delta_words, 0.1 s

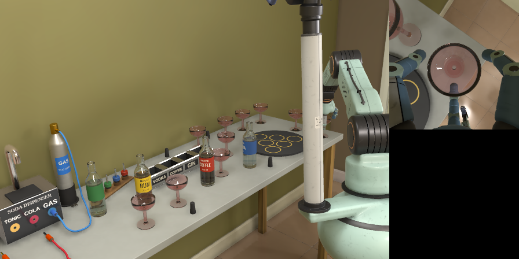R 597 694 1860, 9 89 45, 76 23 -61, 94, tips 0 -62 147, 53 30 147, -36 21 146. Base. Camera 776, -2 35 94, 100 6 0

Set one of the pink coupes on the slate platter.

R right 0 close 9t500512500i493496500m505498500
